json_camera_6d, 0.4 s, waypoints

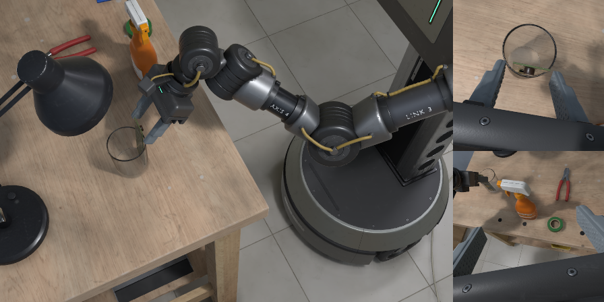R -79 -520 1141, -52 80 30, -74 -60 32, 110. L -163 -50 1185, -55 60 58, -44 -80 42, 54. Camera 1154, 0 -47 -88
{"right": {"position": [-0.079, -0.520, 1.141], "rotation": [-0.438, 0.059, -0.897, -0.736, -0.597, 0.320], "gripper": 0.110}, "left": {"position": [-0.163, -0.050, 1.185], "rotation": [-0.711, 0.025, -0.702, -0.438, -0.797, 0.415], "gripper": 0.054}}

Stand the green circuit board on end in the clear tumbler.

{"right": {"position": [-0.079, -0.520, 1.141], "rotation": [-0.438, 0.059, -0.897, -0.736, -0.597, 0.320], "gripper": 0.110}, "left": {"position": [-0.158, -0.056, 1.180], "rotation": [-0.712, 0.026, -0.701, -0.438, -0.798, 0.415], "gripper": 0.080}}
